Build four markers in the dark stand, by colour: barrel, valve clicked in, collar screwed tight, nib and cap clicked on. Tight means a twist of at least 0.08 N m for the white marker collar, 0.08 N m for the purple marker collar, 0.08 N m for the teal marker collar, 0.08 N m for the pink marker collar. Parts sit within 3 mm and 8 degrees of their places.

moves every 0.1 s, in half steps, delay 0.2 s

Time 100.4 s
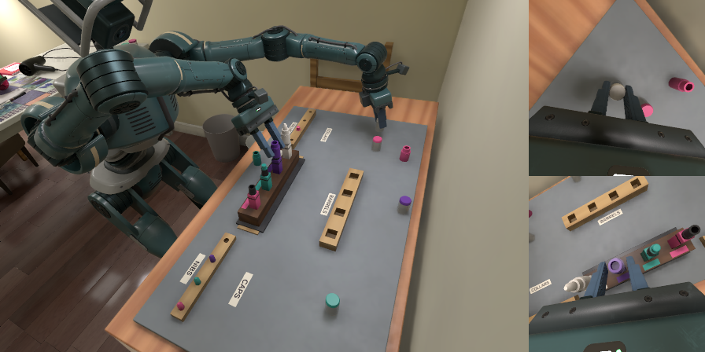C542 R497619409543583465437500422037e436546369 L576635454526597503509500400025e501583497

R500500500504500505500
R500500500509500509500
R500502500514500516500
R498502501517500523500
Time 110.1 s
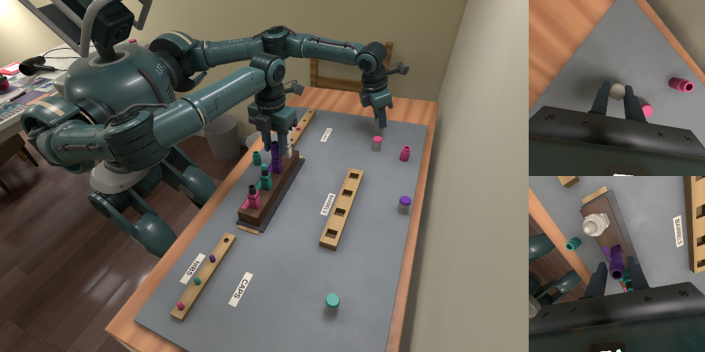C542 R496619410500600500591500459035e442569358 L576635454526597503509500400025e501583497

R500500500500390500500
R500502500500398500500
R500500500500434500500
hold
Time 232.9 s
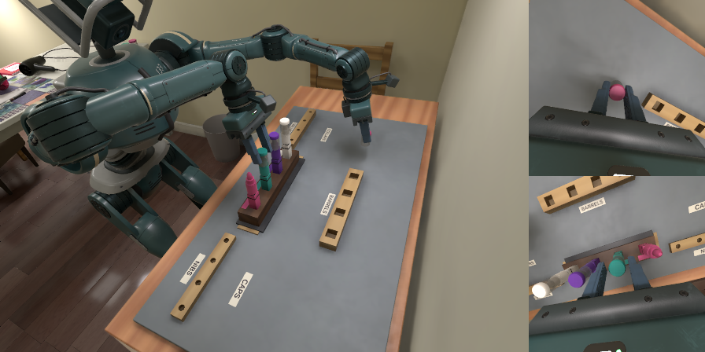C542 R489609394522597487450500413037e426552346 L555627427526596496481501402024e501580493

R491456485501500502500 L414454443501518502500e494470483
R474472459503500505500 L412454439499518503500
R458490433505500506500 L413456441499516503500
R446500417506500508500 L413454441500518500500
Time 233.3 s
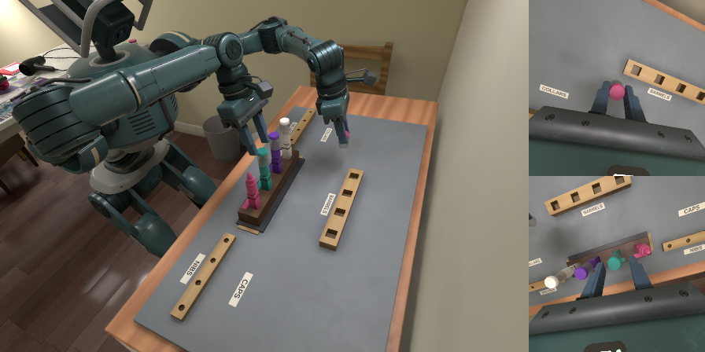C542 R487601390521597488450500413040e422549344 L537617415525597492468501405024e499574490

R441502411505500511500 L414454443500518500500
R440504409505500511500 L414454443500518500500
R440504409505500511500 L416456442500516500500
R440504409505502511500e424522456 L415456440500518500500e479466450
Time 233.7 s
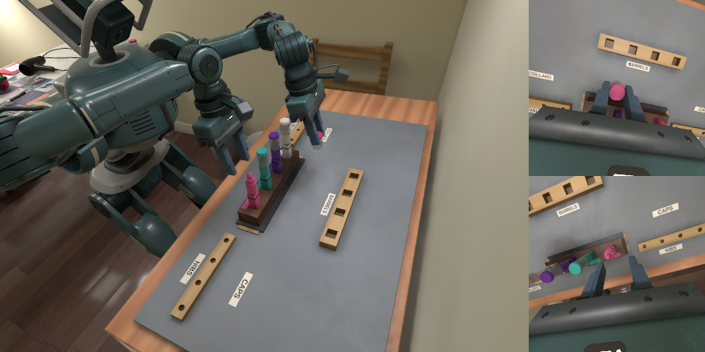C542 R475601372515599492450500413040e407554331 L518607402524597489456500410024e497569482

R440504409505502511500e425524462 L413456441500518500500
R440502409505500511500e428528468 L411464442501518502500
R441502411505500511500e430530473 L410476440501518502500
R444502413505500511500e435526479 L412492439500518500500
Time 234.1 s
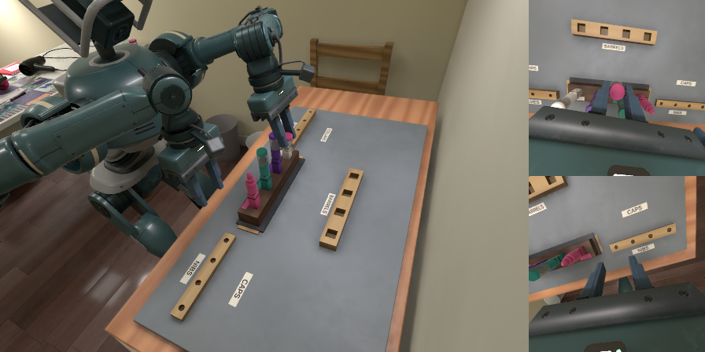C542 R462602352507600496450500413040e391560322 L500599390522597486445501417024e492562471

R447502419504500509500 L419508445498516501500
R461502439503500507500 L446522464498512501500
R474502459 L475530483
R489502481499500503500 L494522496
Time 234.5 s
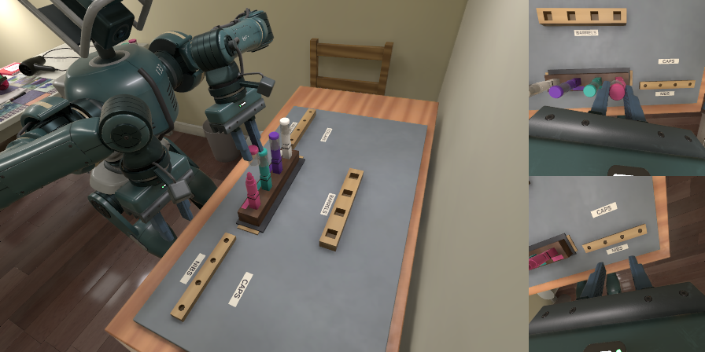C542 R452602337502600500450501413040e381564319 L484599379520597484436501423024e487561461

R495500494
L500500500
hold
L500502500
L498508501
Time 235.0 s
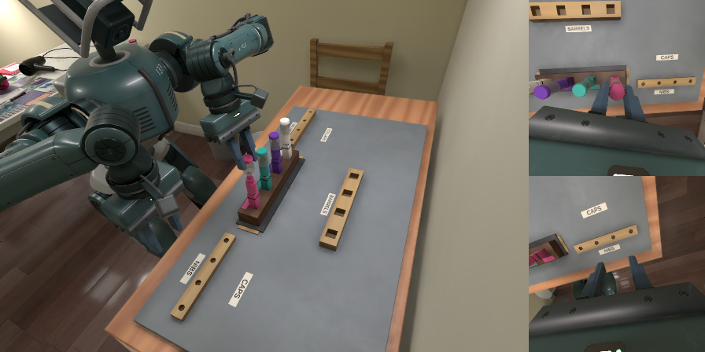C542 R449602333500600500450500413040e378566318 L482602378520597483435500424024e487563460

L498516501
L500520500
L500518500
L500516500
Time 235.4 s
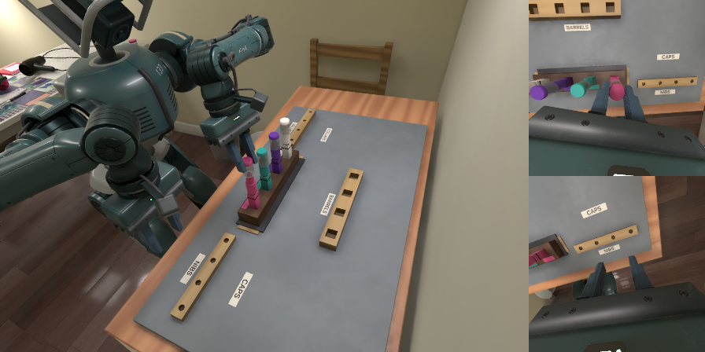C542 R449602333500600500450500413040e378566318 L482605378520597483435500424024e488565460

L500512500
L500512500
L500510500
L500506500
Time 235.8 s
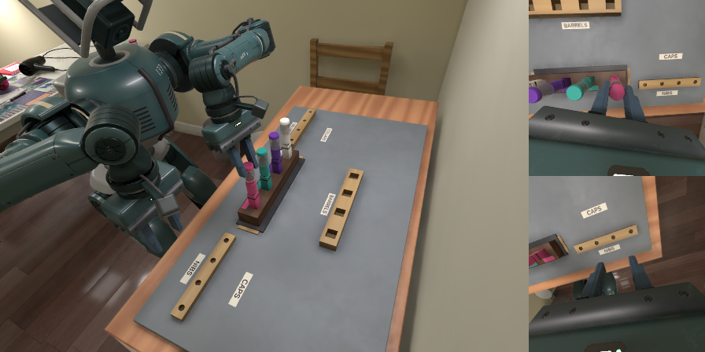C542 R449602333500600500450500413040e378566318 L482608378520597483435500424024e488566460

hold
hold
L500508500
L500514500
L501518502
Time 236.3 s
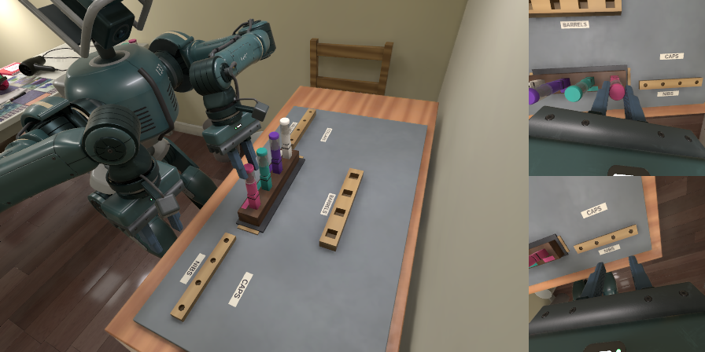C542 R449602333500600500450500413040e378566318 L482609378520597483435500424024e489567460

L501522502
L500528500
R502502499 L500532500
L502534499
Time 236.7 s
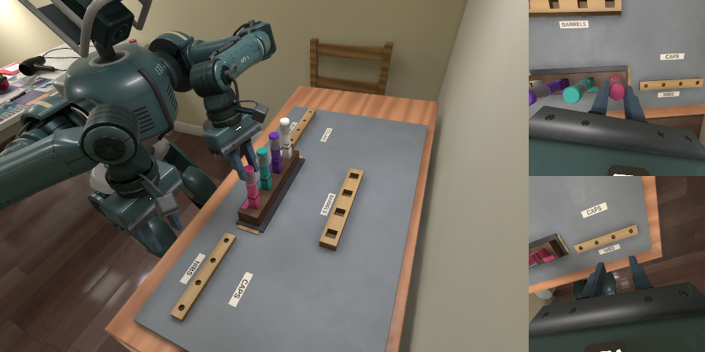C542 R449602333500600499450500413040e378566318 L482610378520596482435500424024e489568460

hold
L502522499
L502510499e497494499
L502498499e496492497
L500488500e496492497
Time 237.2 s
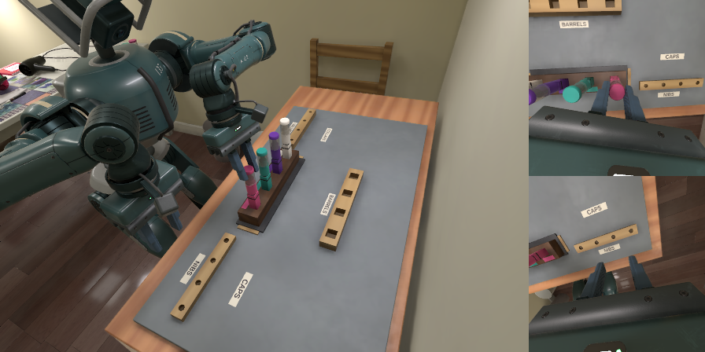C542 R449602333500600499450500413040e378566318 L482610378520596482435500424024e489567460

L500486500
hold
hold
hold
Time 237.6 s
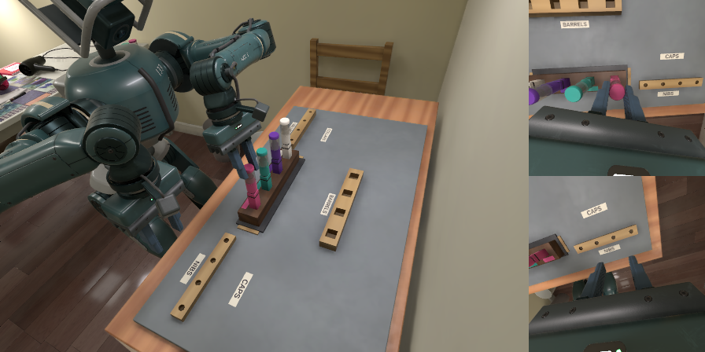C542 R449602333500600500450500413040e378566318 L482609378520597483435500424024e488566460

L500506500
L500514500500500500514
hold
hold
hold
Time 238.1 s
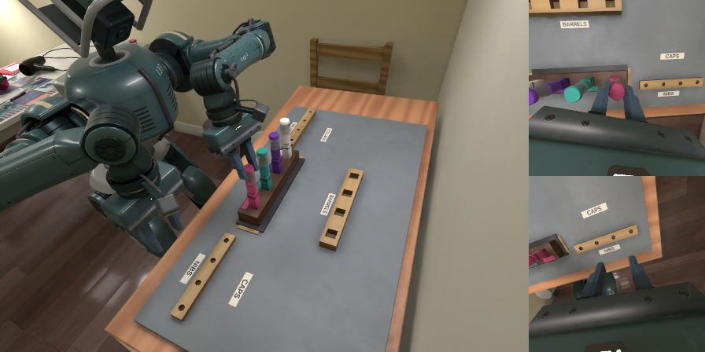C542 R449602333500600500450500413040e378566318 L482610378520597483435500424031e489567460

L500498500
L500484500
L500468500
L500456504503502501500
